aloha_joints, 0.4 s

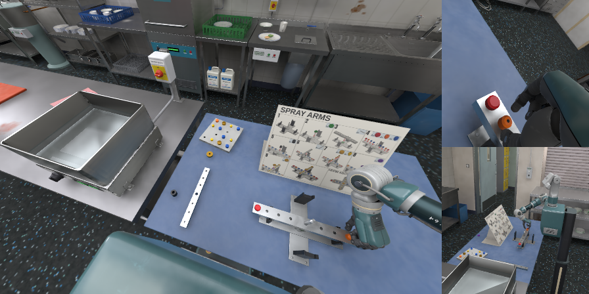R joints 79 75 -106 114 -95 107 11, 301 -379 91, -7 -2 -100, -86 -50 7, 15, tips 15 26 124, 15 69 126, 7 43 71, -10 41 63, -22 40 57. Torso joints 796. Base. Head 18 54. Camera 123 17 648, 56 18 -81, 30 -95 0
[1.380, 1.302, -1.855, 1.983, -1.665, 1.869, 0.200, 0.16, 0.015, 0.026, 0.124, 0.015, 0.069, 0.126, 0.007, 0.043, 0.071, -0.010, 0.041, 0.063, -0.022, 0.040, 0.057, 0.796, 0.000, 0.000, 0.000, 0.306, 0.937]

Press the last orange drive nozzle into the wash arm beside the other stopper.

[1.413, 1.282, -1.834, 2.014, -1.688, 1.929, 0.138, 0.16, 0.015, 0.025, 0.125, 0.015, 0.068, 0.126, 0.006, 0.043, 0.073, -0.010, 0.041, 0.066, -0.021, 0.040, 0.059, 0.796, 0.000, 0.000, 0.000, 0.306, 0.937]
